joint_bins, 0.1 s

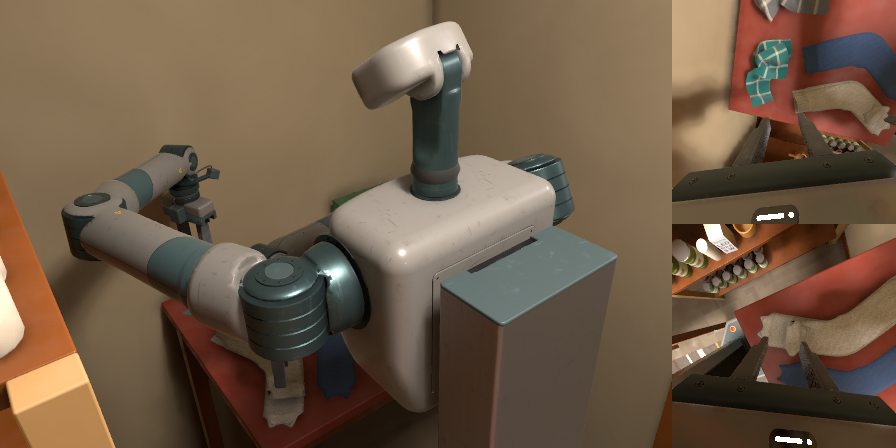R joints 64 2 -90 107 -111 92 46, 388 127 89, -9 5 -99, 85 -52 -10, 58. L joints 90 23 -95 71 -89 84 -19, 730 144 211, 0 0 -100, -93 -37 0, 52. Torso joints 795. Base. Camera -480 497 980, 74 -45 -50, -56 -83 -7

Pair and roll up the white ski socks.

128 126 126 129 126 130 131 115 128 128 128 128 128 128 128 103 128 128 128 128
